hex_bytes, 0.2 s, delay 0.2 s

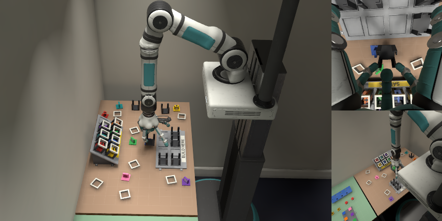R -52 1276 1283, 0 100 0, -84 0 -54, 97, tips 0 -119 127, 111 -36 129, 18 24 148, 12 -17 93, -28 -10 148. Base. Camera 2219, 2 65 76, 100 -3 0

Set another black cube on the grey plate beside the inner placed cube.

82D72689F7F88027DC7B2800800800800800800800800800800800800800800800800800800
